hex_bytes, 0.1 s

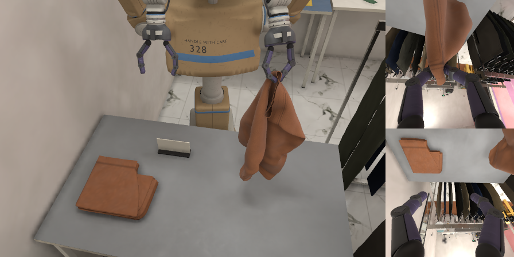R -139 607 813, -4 92 -39, 98 -4 -20, 90, tips 0 -55 146, 0 52 147. L 249 586 729, 10 82 -56, 99 0 17, 1, tips 0 -7 142, 0 -24 145. Base. Camera 1177, -3 74 67, 100 4 0

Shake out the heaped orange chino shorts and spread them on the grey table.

83586283C79E7D374F5E68008008008007C5800800800800800800800FFF800800800800800800800800800
